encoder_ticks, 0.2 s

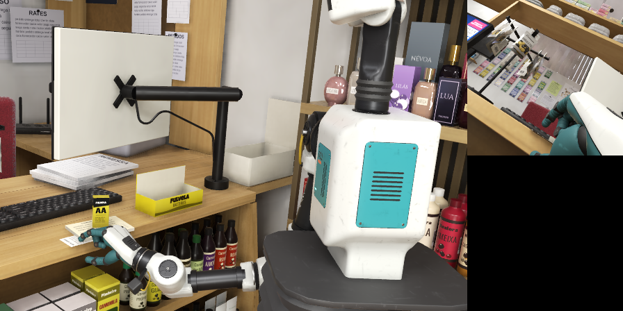R joints 2 6 81 -126 -33 131, 559 -267 -1, 83 -39 -40, 36 -17 92, 24, tips 15 20 125, 15 73 126, 6 44 74, -10 40 66, -22 39 60. Torso joints 368. Camera 339 889 526, -10 -97 -23, -99 8 8
2072,2120,2967,612,1676,3543,24,15,20,125,15,73,126,6,44,74,-10,40,66,-22,39,60,368

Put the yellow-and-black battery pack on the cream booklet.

2074,2123,2960,593,1673,3568,24,15,20,125,15,73,126,6,44,74,-10,40,67,-21,39,60,368
